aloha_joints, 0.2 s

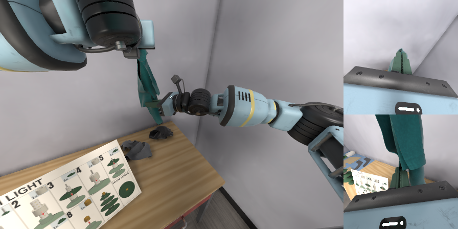R joints 102 34 -90 103 -113 15 24, 537 44 1220, 45 86 -22, 89 -46 2, 2. L joints 130 23 -83 105 -133 89 80, 529 56 1428, 97 0 -24, 0 -100 0, 3. Torso joints 509. Base. Head -6 34. Camera 112 -9 1452, 82 -8 -57, -10 -100 0
[2.269, 0.399, -1.456, 1.840, -2.329, 1.562, 1.400, 0.02, 1.773, 0.590, -1.564, 1.794, -1.965, 0.270, 0.414, 0.02, 0.509, 0.000, 0.000, 0.000, -0.099, 0.601]

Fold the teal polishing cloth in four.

[2.262, 0.438, -1.440, 1.888, -2.311, 1.537, 1.385, 0.00, 1.883, 0.616, -1.660, 1.779, -1.579, 0.254, 0.101, 0.00, 0.509, 0.000, 0.000, 0.000, -0.098, 0.601]
